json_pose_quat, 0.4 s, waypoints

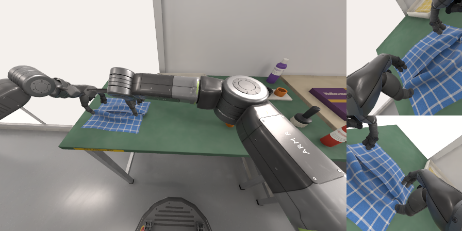R 523 187 894, 1 0 -100, 98 19 1, 56, tips 15 11 124, 24 82 125, 6 82 126, -10 40 66, -22 39 59. L 528 368 894, 1 -1 -100, -97 26 -1, 56, tips 15 -11 124, 24 -82 126, 6 -82 126, -10 -41 66, -22 -39 59. Base. Camera 153 6 1270, 66 2 -75, 3 -100 0
{"right": {"position": [0.523, 0.187, 0.894], "rotation": [0.004, 0.637, 0.771, 0.004], "gripper": 0.056, "thumb": [0.015, 0.011, 0.124], "index": [0.024, 0.082, 0.125], "middle": [0.006, 0.082, 0.126], "ring": [-0.010, 0.040, 0.066], "little": [-0.022, 0.039, 0.059]}, "left": {"position": [0.528, 0.368, 0.894], "rotation": [0.002, -0.609, 0.793, -0.007], "gripper": 0.056, "thumb": [0.015, -0.011, 0.124], "index": [0.024, -0.082, 0.126], "middle": [0.006, -0.082, 0.126], "ring": [-0.010, -0.041, 0.066], "little": [-0.022, -0.039, 0.059]}, "base": [0.000, 0.000, 0.000]}

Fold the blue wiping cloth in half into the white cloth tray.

{"right": {"position": [0.523, 0.188, 0.882], "rotation": [0.004, 0.637, 0.771, 0.003], "middle": [0.006, 0.082, 0.125], "little": [-0.022, 0.039, 0.060]}, "left": {"position": [0.528, 0.368, 0.882], "thumb": [0.015, -0.012, 0.124]}}
